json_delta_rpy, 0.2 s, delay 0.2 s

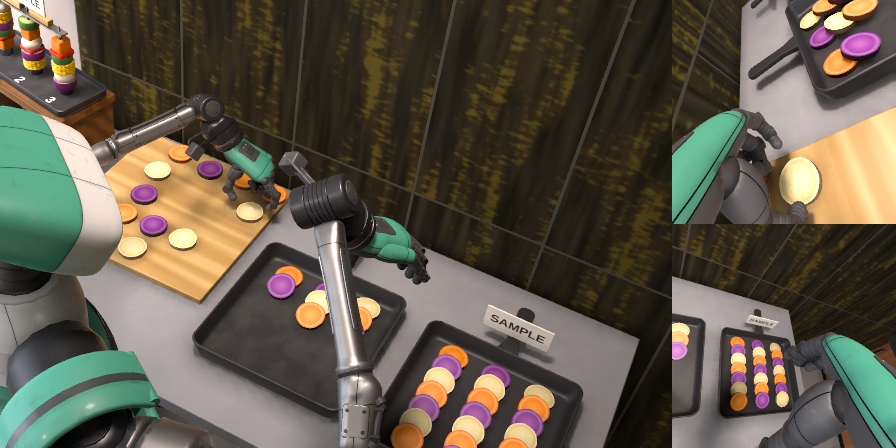R 436 -155 396, 0 0 -100, 100 0 0, 96, tips 15 -12 123, 21 106 124, 4 106 125, -13 107 122, -28 104 102. L 552 376 50, 0 0 -100, -67 74 0, 41, tips 15 -8 117, 15 -85 118, 6 -43 74, -10 -40 66, -21 -39 60. Base. Camera -120 -788 1278, 44 58 -68, 85 -52 10

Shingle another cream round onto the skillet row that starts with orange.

{}
